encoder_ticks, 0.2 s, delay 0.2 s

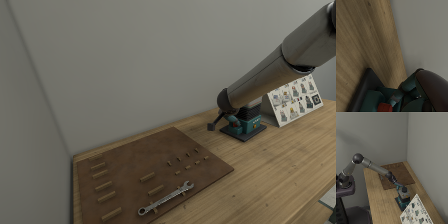R joints 32 39 16 91 -93 33 48, 608 -317 66, -12 -67 -73, 99 -17 -1, 6, tips 15 32 124, 15 61 126, 7 44 66, -9 40 58, -21 40 53. Torso joints 594. Base. Camera 178 225 417, 82 -41 -40, -48 -87 -9
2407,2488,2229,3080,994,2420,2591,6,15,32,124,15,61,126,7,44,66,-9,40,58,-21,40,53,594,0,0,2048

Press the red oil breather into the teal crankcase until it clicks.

2406,2487,2230,3078,998,2421,2586,4,14,31,124,15,62,126,7,44,63,-9,41,57,-21,40,52,594,0,0,2048
